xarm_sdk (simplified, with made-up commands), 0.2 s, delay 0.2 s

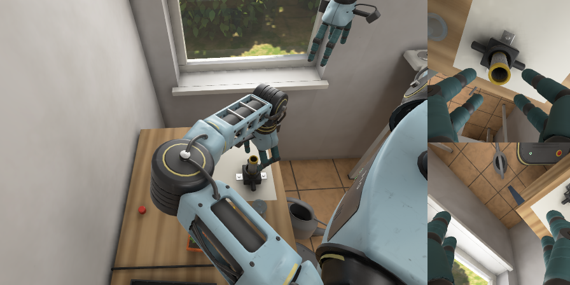R 349 -398 1114, 0 0 -100, 0 100 0, 112, tips 19 -66 131, 19 66 131, -19 66 131, -19 -66 131. L 361 -97 909, 0 0 -100, 91 -42 0, 54, tips 19 35 130, 19 -35 131, -19 -28 130, -19 28 130. Base. Camera 164 316 1555, 41 -45 -79, -78 -63 -4
right.set_servo_cartesian([349.2, -398.2, 1114.5, 179.9, -0.1, -180.0])
right.set_gripper_position(850)
right.move_thumb(18.6, -65.8, 131.2)
right.move_index(18.6, 65.7, 131.2)
right.move_middle(-18.6, 65.7, 131.2)
right.move_ring(-18.6, -65.7, 131.2)
left.set_servo_cartesian([361.3, -97.4, 909.4, 179.9, -0.2, 64.9])
left.set_gripper_position(408)
left.move_thumb(18.6, 35.2, 130.5)
left.move_index(18.6, -34.7, 130.8)
left.move_middle(-18.6, -28.4, 130.1)
left.move_ring(-18.6, 28.1, 130.0)
base.move(0.0, 0.0, 0.0)

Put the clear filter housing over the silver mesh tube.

right.set_servo_cartesian([349.2, -398.2, 1114.4, 180.0, -0.1, -180.0])
left.set_servo_cartesian([328.5, -50.2, 939.0, 179.9, -0.2, 68.5])
left.set_gripper_position(424)
left.move_thumb(18.6, 35.8, 130.6)
left.move_index(18.6, -35.6, 130.4)
left.move_middle(-18.6, -34.7, 130.9)
left.move_ring(-18.6, 34.7, 131.0)
base.move(-0.1, 0.0, 0.0)
